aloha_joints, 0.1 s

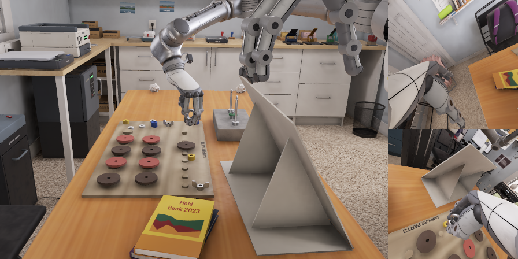R joints 72 72 -82 90 133 -69 -91, 583 -345 120, 1 0 -100, -36 93 0, 11, tips 16 35 134, 25 62 135, 7 64 135, -11 46 60. L joints 61 65 -30 120 65 -98 57, 638 284 389, 0 0 -100, -100 0 0, 104, tips 9 10 133, 25 -112 135, 6 -113 135, -11 -113 131. Torso joints 655. Base. Camera 864 626 453, -27 -90 -34, -96 28 2
[1.072, 1.128, -0.532, 2.097, 1.137, -1.712, 1.000, 1.00, 0.009, 0.010, 0.133, 0.025, -0.112, 0.135, 0.006, -0.113, 0.135, -0.011, -0.113, 0.131, 1.263, 1.249, -1.435, 1.573, 2.318, -1.210, -1.594, 0.11, 0.016, 0.035, 0.134, 0.025, 0.062, 0.135, 0.007, 0.064, 0.135, -0.011, 0.046, 0.060, 0.655, 0.000, 0.000, 0.000]

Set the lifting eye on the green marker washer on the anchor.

[1.080, 1.128, -0.531, 2.093, 1.142, -1.717, 0.998, 1.00, 0.009, 0.010, 0.133, 0.025, -0.112, 0.135, 0.006, -0.113, 0.135, -0.011, -0.113, 0.131, 1.301, 1.342, -1.449, 1.636, 2.354, -1.349, -1.728, 0.00, 0.016, 0.045, 0.131, 0.024, 0.057, 0.134, 0.006, 0.058, 0.133, -0.011, 0.046, 0.060, 0.652, 0.000, 0.000, 0.000]
